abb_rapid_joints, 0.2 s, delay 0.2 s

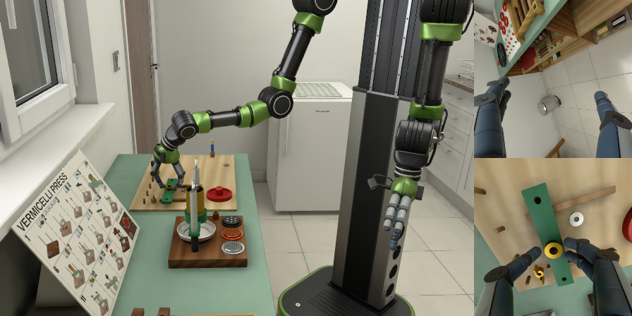R joints 17 15 74 -25 -58 -138, 578 -414 50, -2 1 -100, -62 79 2, 35, tips 0 -27 145, 12 25 147, -12 26 146. L joints 20 -10 120 0 -104 0, 473 364 168, 67 24 -70, -66 -24 -71, 126, tips 0 75 145, 12 -74 147, -12 -74 147. Torso joints 728. Base. Camera 1292 731 683, -62 -69 -37, -74 67 1
T_ROB_R: MoveAbsJ [17.1,15.4,73.7,-25.1,-58.4,-137.9], vmax, fine, tool0;
T_ROB_R: g_MoveTo 35.2;
T_ROB_R: Set_thumb [0.0,-27.0,145.4];
T_ROB_R: Set_index [11.5,25.0,147.0];
T_ROB_R: Set_middle [-11.5,25.5,146.5];
T_ROB_L: MoveAbsJ [20.2,-10.0,119.9,-0.1,-104.4,-0.4], vmax, fine, tool0;
T_ROB_L: g_MoveTo 126.1;
T_ROB_L: Set_thumb [0.0,75.1,145.5];
T_ROB_L: Set_index [11.5,-74.0,146.6];
T_ROB_L: Set_middle [-11.5,-73.9,146.6];
Set_torso [728.3];
Set_base [0.0,0.0,0.0];

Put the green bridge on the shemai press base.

T_ROB_R: MoveAbsJ [17.1,15.4,73.4,-25.2,-58.0,-137.7], vmax, fine, tool0;
T_ROB_R: g_MoveTo 19.6;
T_ROB_R: Set_thumb [0.0,-19.1,145.4];
T_ROB_R: Set_index [11.5,15.6,147.0];
T_ROB_R: Set_middle [-11.5,17.7,146.5];
T_ROB_L: Set_middle [-11.5,-74.4,146.8];
